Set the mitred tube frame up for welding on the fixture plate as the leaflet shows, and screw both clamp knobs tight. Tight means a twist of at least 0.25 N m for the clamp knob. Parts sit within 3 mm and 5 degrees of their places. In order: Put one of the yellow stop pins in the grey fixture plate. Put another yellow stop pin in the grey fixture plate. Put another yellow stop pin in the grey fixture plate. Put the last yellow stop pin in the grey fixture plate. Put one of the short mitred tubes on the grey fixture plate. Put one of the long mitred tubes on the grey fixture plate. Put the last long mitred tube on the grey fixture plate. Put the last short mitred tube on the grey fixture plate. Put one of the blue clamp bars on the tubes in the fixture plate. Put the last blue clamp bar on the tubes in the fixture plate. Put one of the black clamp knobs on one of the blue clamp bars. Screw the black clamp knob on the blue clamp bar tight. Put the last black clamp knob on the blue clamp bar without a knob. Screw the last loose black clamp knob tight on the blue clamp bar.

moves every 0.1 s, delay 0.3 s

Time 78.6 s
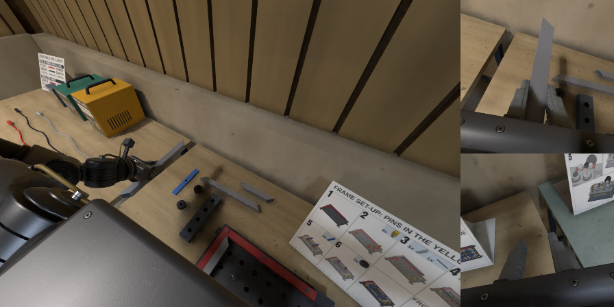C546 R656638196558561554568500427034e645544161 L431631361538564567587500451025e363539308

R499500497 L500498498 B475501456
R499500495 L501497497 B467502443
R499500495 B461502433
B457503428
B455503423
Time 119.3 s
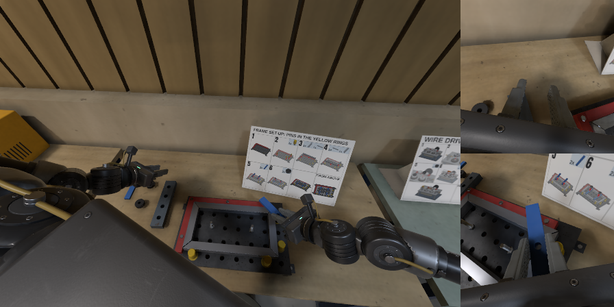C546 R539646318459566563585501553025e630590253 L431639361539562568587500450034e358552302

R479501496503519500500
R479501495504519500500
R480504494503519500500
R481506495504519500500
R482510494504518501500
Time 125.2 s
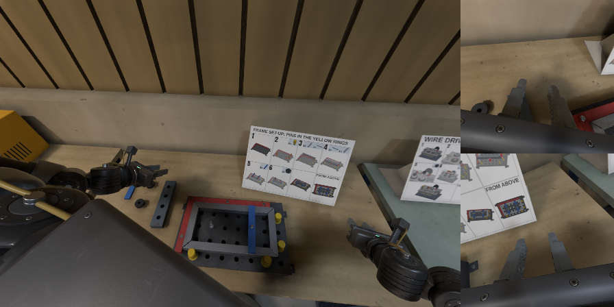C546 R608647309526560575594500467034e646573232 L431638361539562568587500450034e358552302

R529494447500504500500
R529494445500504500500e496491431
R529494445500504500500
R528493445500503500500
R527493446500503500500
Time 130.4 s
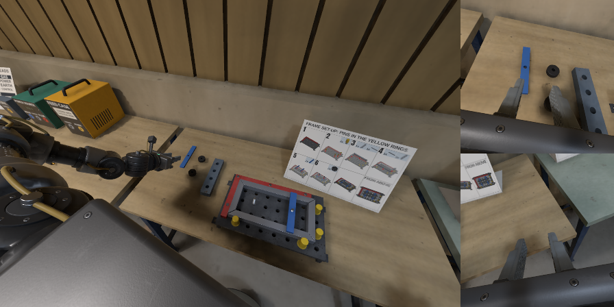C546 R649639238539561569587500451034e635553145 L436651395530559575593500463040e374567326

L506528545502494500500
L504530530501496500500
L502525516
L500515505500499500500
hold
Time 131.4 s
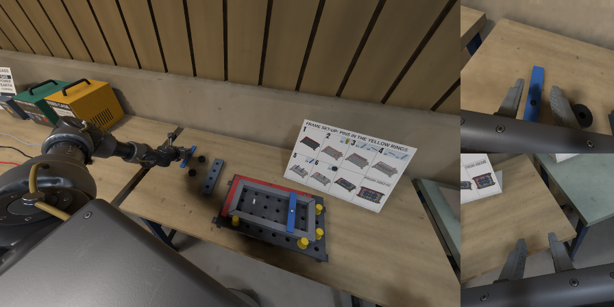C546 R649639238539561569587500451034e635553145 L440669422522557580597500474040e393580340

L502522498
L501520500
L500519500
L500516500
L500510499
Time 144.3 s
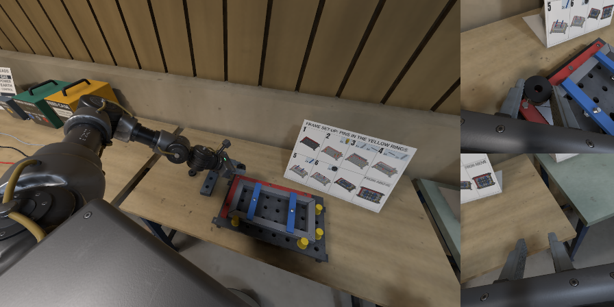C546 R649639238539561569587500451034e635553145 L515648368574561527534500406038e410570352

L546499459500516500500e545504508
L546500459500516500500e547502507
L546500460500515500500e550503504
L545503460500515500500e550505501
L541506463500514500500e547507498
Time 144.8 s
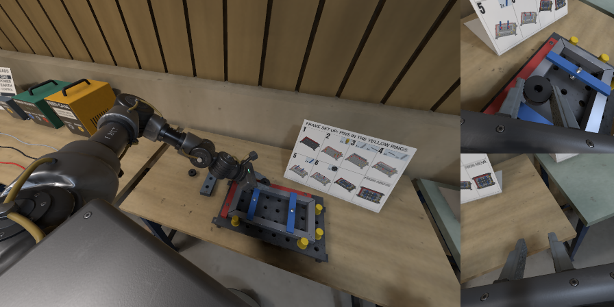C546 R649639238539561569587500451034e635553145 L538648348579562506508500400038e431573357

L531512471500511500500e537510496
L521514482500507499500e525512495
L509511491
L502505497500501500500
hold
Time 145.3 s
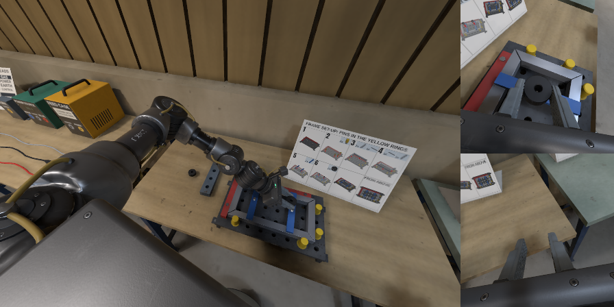C546 R648639238539561569587500451034e635553145 L559651330578562487484500401038e453576358

hold
hold
L500501500
L499503501
L499504501
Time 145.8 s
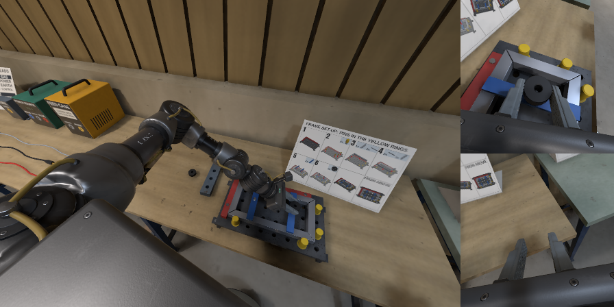C546 R649639238539561569587500451034e635553145 L561654328577562485481500402038e457578357

L499505500
L500506500
L500506500
hold
L500501500
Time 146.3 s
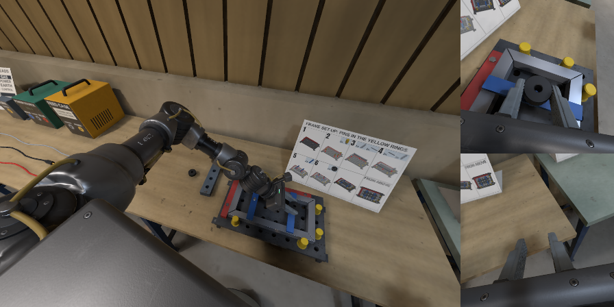C546 R649639238539561569587500451034e635553145 L561656328577562485481500402038e457579356

hold
hold
L500500500500500500515
L500500500500500500514
hold
hold
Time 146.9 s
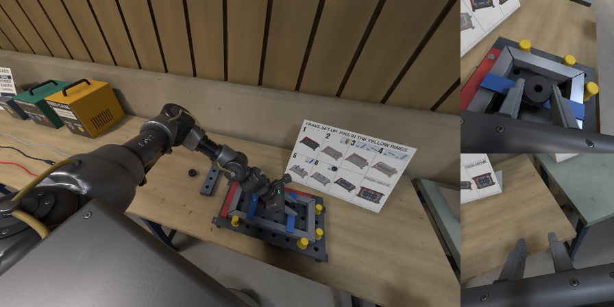C546 R649639238539561569587500451034e635553145 L561657328577562485481500402038e457580356

hold
L500500500
L500500500500498503500
L500500500501495509500
L500499500502493514500
L500500500502492516500
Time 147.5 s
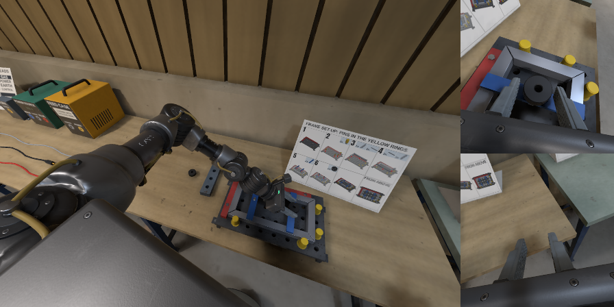C546 R649639238539561569587500451034e635553145 L561657328577562485481500402052e457580356

L500500500502491517500
L499500501502491517500
L499500501501491517500
L499501501500491517500
L499501500500491517500
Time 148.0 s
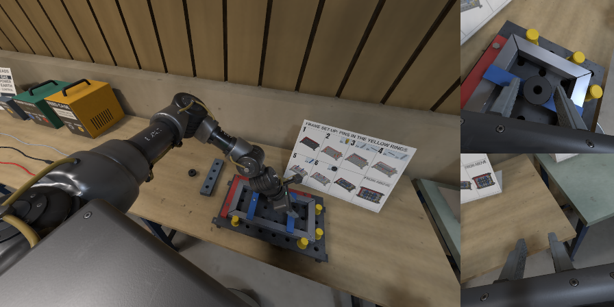C546 R649639238539561569587500451034e635553145 L561657328562579496494499400052e468572356

L499501500500491517500
L499501500499491517500
L499501500498491517500
L498501500497491517500
L498501500497491517500
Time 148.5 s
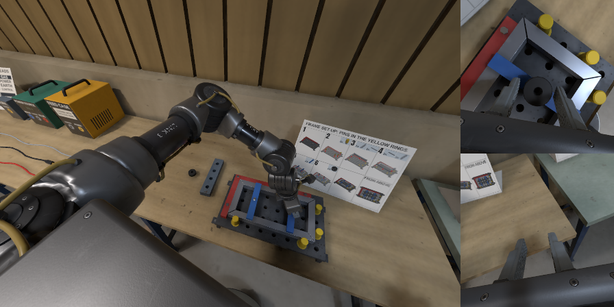C546 R649639238539561569587500451034e635553145 L561658329534594504511500401052e489562350

L498501500497491517500
L499501499497491516500
L499500499496480512500
L499500499497462506500
L498500500499447502500e501511499
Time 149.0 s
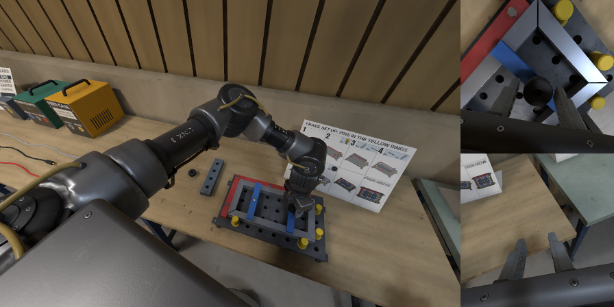C546 R649639238539561569587500451034e635553145 L560658329509600502525500403052e501560342

L499500501500441501500
L499500501500440500500e499507501
L500500500500439500500e498503501
L500500500501440500500e500500500
L500500500500440500500e500499500
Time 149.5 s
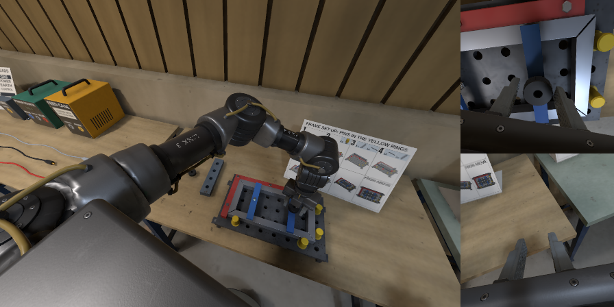C546 R649639238539561569587500451034e635553144 L560658328500600500584500446052e506563338

L500500500500440500500e502501499
L500500500500439500500e502499499
L500500499500440500500e500501500
L500500500500440500500e500500500
L500500500500440500500e499500500
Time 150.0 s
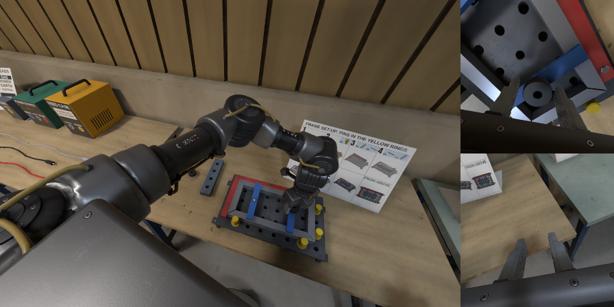C546 R649639238539561569587500451034e635553145 L560658329500600500589500545052e505564339

L500499500500440500500e502497499
L499500500500453500500e500498500
L500499500500474500500
hold
L500500500
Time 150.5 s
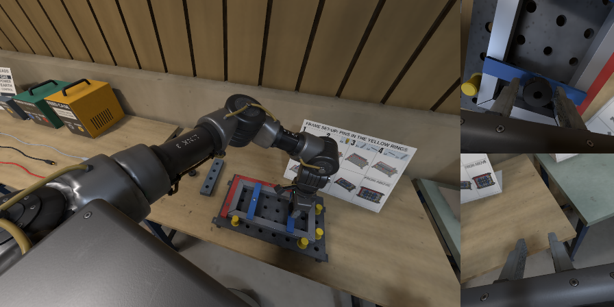C546 R649639238539561569587500451034e635553145 L560658328500600501501499600052e506564338

L499500500499500500460
L499500500499500500460
L500500500500500500460
L500500500500500500460
hold
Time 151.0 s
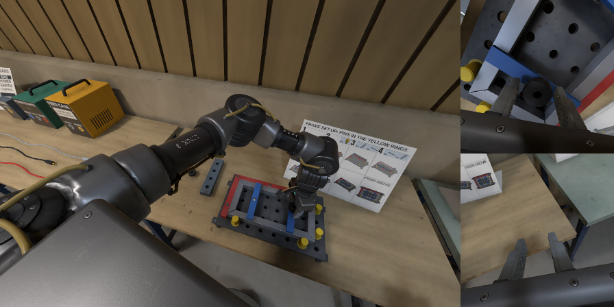C546 R649639238539561569587500451034e635553145 L560658328500600500494500600040e505564339

hold
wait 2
L500500500500523500500
L500500500500546500500e506485497
L500500500500559500500
L500500500500558500500
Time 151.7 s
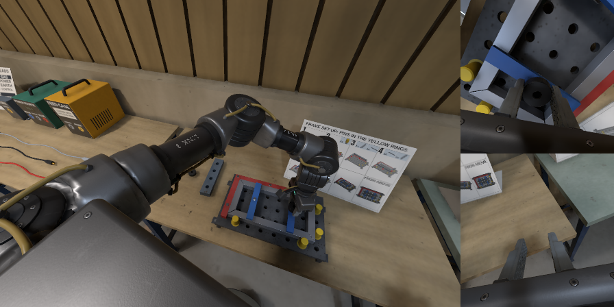C546 R649639238539561569587500451034e635553145 L560658328500600500495500600039e506564338

L500500500500559500500
L500500499500559500500
L500500499500560499500
L500500499500559500500
L499500499500559500500e502496500
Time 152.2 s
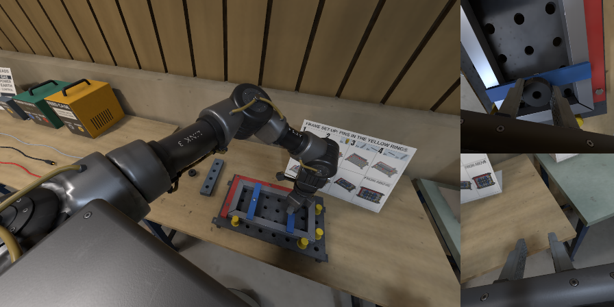C546 R649639238539561569587500451034e635553145 L560658329500600500586500551039e509556336

L499500499500559500500e499502502
L499500499500559500500e499503502
L499500499499559500500e500501501
L499500499499559500500e501498500
L499499499500560500500e500499501
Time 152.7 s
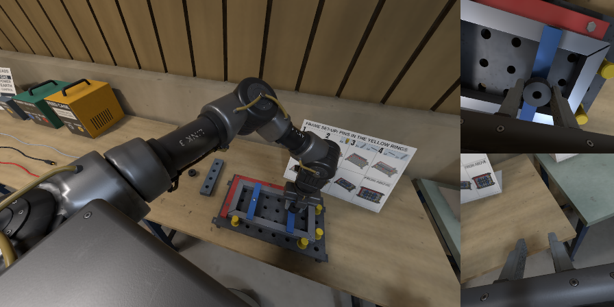C546 R648639238539561569587500451034e635553144 L560658329500600500593500462039e510553335

L498499499500559500500e499499502
L498499499499559500500e498501503
L498499500499559500500e498501502
L498499500499559500500e499500500
L498499500500560500500e500498499
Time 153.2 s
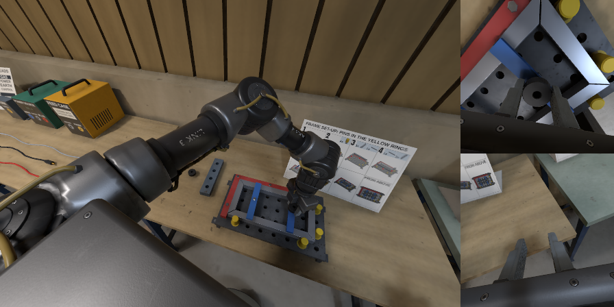C546 R648639238539561569587500451034e635553144 L560658328500600500506500400039e510553335

L498499500500559500500e499499502
Re500500500 L498499500499559500500e499501501
L498499501500559500500e499499502
L499499501500559500500
L499499501500556501514
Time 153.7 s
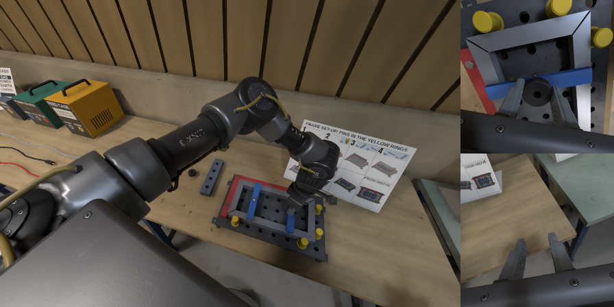C546 R648639238539562569587500451034e635553144 L560658328500600500418500442039e509553335

L499499501500537500507
hold
hold
hold
hold
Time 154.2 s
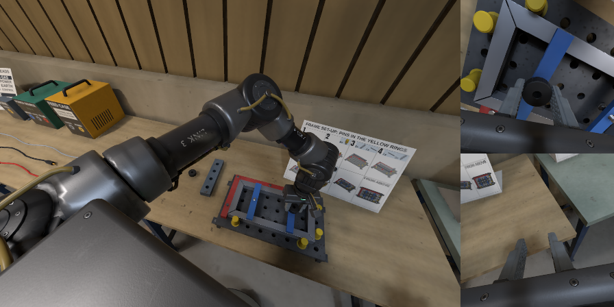C546 R648640238539561569587500451034e635554145 L560659328500600500401500512039e511550334

hold
hold
L500500500500496501500
L500500500500477501500
L500500499500456500500
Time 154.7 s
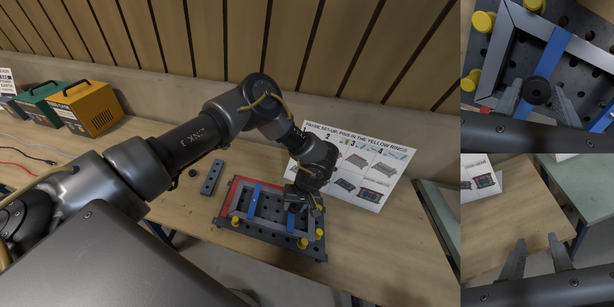C546 R649639238539561569587500451034e635554145 L560659329500600500401500512046e511550334

L500500500500442500500
L499500501500440500500
L499500501500439500500
L500500499500439500500
L500500500500439500500
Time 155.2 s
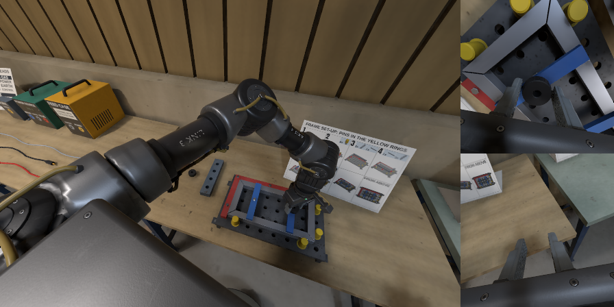C546 R649639238539561569587500451034e635554145 L560659329500600500412500453046e510554336

L500500500500440500500
L499500500500439500500
L500500500500439500500e499508501
L500500500500440501500
L500500500500439501500e501501499
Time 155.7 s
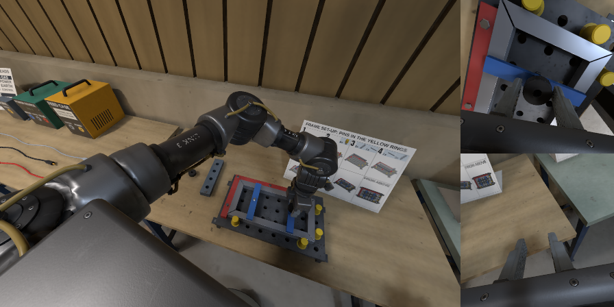C546 R649640238539561569587500451034e635554145 L560659329500600500496500400046e506562338

L500500499500439500500e501498500
L500500500501439500500e500498500
Re502498502 L500500500500439500500e501500500
L499500500500439500500e501501500
L500500500500439500500e499501500
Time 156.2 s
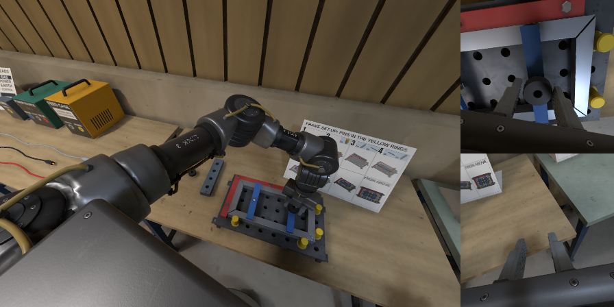C546 R649639238539561569587500451034e635553144 L560658329500600500584500446046e505564339

L500500500500440500500e502499499
L500500500500439500500e502496499
L500499500500440500500
L499500499500440500500e501501500
L499500500500440500500e501501500
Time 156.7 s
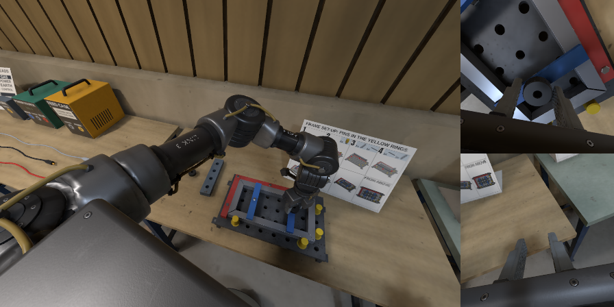C546 R649639238539561569587500451034e635553145 L560658329500600500589500546046e505565338

L499500500500439500500e500499500
L500500500499439500500e501501500
L500500500499439500500e501501500
L500500500500442500500
L499501500500454500500
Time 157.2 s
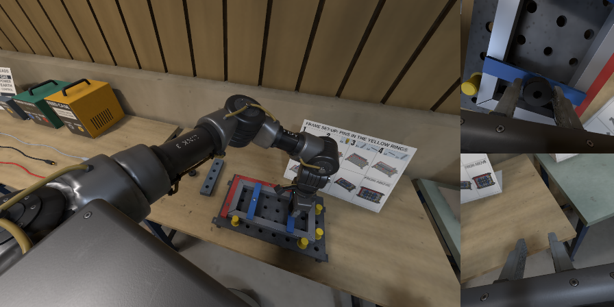C546 R649639238539561569587500451034e635553145 L560658328500600501505499600046e505564338

L499501500500470500500
L499501501500486500500
L500500500500495500500
L500500500
L500500500500500500460
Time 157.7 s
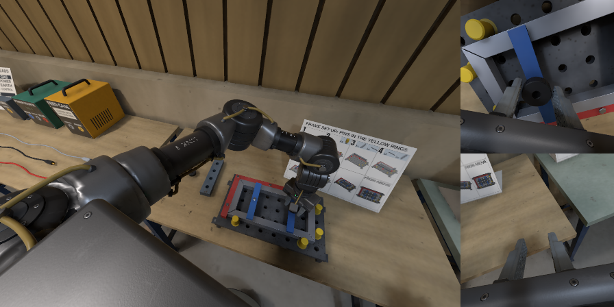C546 R649639238539561569587500451034e635553145 L560658328500600500434500575046e505567339

L500500500500501500460
L500500500500500500460
L499500500500500500490
L499500500500500500490
L499500500500500500490
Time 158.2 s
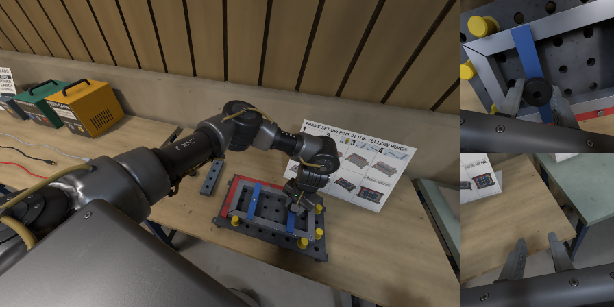C546 R649639238539561569587500451034e635553145 L560659328500600500432500574039e505568339

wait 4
L499500500500522500500
L499500500500544500500e505487499
L500500500500557500500
L500500500500558500500
L500500500500558500500
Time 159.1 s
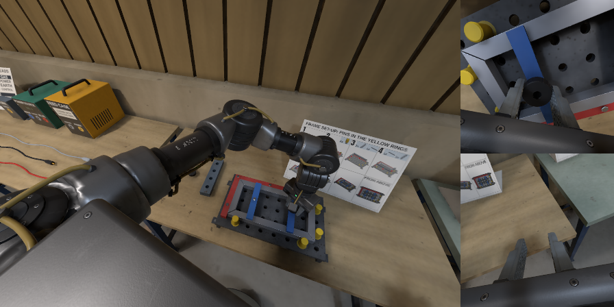C546 R649639238539561569587500451034e635553145 L560659328500600500447500585039e505567339

L500500500500558500500e505482496
L500500500500557500500
L500500500500558500500
L499500500500557500500
L499500500500557500500
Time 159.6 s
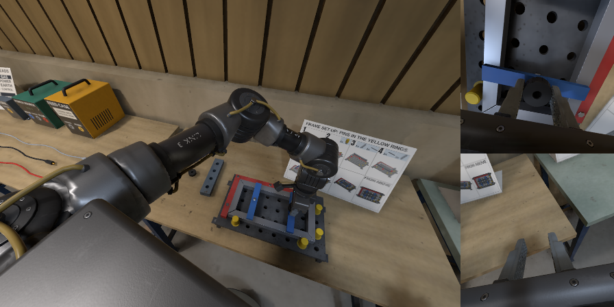C546 R649639238539561569587500451034e636553145 L560659329500600500550500586039e508558337

L499500500500557500500e504491498
L499499500500558500500e501497500
L499499499500557500500e499502502
L499499499500557500500e499502501
L499499499500558500500e500500501
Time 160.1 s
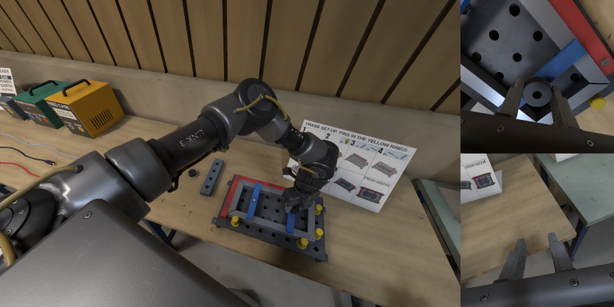C546 R648639238539561569587500451034e635553145 L560659329500600500600500506039e510553335

L499499499500558500500e501498500
L499499499500558500500e500500501
L499499500500557500500e500499501
Re500501499 L499499500500557500500e499501501
L499499500500557500500e500500501
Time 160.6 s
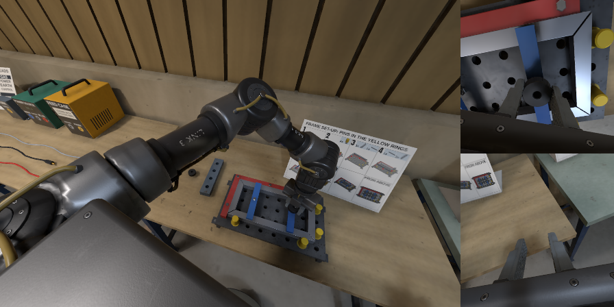C546 R648639238539561569587500451034e635553145 L560659328500600500560500420039e509553335

L498499500500557500500e499499500
L498499500500557500500e500498501
L498499500500557500500e500497501
L498499500500557500500e500498500
L499499500500557500500e500501501
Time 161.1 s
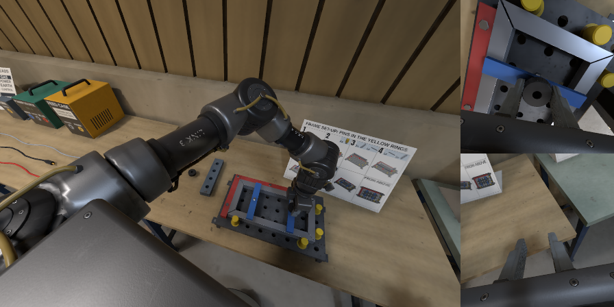C546 R648639238539561569587500451034e635553144 L560658328500600500466500406039e510553335

L499499500500557500500e499502501
L499499500500558500500e500500501
L499499501500554500514
L499499501500535500508
L499499501500515500500
